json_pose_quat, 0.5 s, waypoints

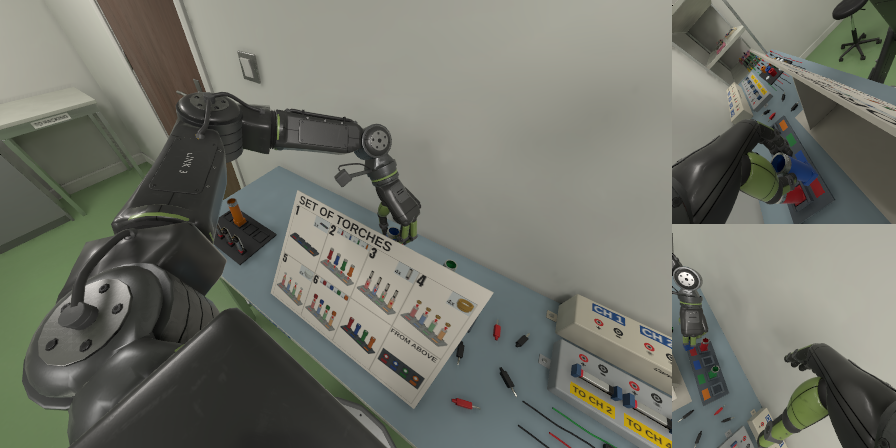R 489 -129 532, -1 -1 -100, 86 50 -1, 96, tips 15 -12 123, 21 106 124, 4 106 125, -13 107 122, -28 104 102. L 470 179 169, 1 1 -100, 15 99 1, 21, tips 14 -29 124, 24 -65 124, 6 -67 125, -10 -43 56, -22 -42 51. Base. Head 38 47. Camera 86 50 620, 54 42 -73, 62 -79 0
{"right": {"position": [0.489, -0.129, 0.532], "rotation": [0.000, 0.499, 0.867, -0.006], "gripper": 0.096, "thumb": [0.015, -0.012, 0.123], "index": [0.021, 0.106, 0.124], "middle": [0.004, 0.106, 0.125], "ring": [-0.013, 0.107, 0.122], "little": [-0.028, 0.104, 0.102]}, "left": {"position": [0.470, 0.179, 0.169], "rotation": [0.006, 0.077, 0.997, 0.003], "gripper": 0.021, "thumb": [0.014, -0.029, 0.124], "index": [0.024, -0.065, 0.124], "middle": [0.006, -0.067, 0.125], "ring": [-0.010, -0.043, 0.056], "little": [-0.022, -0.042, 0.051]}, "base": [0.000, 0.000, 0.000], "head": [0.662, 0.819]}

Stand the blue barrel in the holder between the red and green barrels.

{"right": {"position": [0.489, -0.132, 0.531], "rotation": [-0.001, 0.501, 0.865, -0.006]}, "left": {"position": [0.528, 0.106, 0.135], "rotation": [0.008, 0.167, 0.986, 0.000], "gripper": 0.007, "thumb": [0.016, -0.052, 0.116], "index": [0.022, -0.055, 0.121], "middle": [0.006, -0.054, 0.120], "little": [-0.021, -0.041, 0.052]}}
